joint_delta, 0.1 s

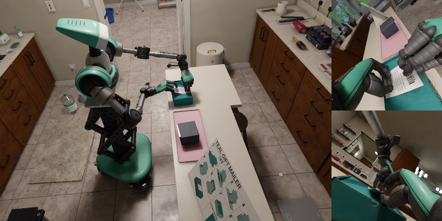R joints 49 30 -91 109 -53 -80 100, 496 5 979, 87 6 -49, 49 3 87, 20, tips 16 29 124, 23 65 125, 7 65 125, -10 40 66, -21 39 60. L joints 67 18 -58 65 82 -69 -42, 577 7 963, 1 -1 -100, -24 97 -1, 21, tips 14 -28 125, 24 -63 126, 6 -64 126, -10 -40 66, -21 -39 59. Torso joints 315. Base. Camera 449 -1315 2007, -2 73 -68, 100 -5 -8

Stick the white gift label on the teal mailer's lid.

R501499501497502502500501t500499500i500500500m500500500r500500500l500500500 L493497497486500503489502t499501500i500500500m501498501r500500499l500500500 B500500500
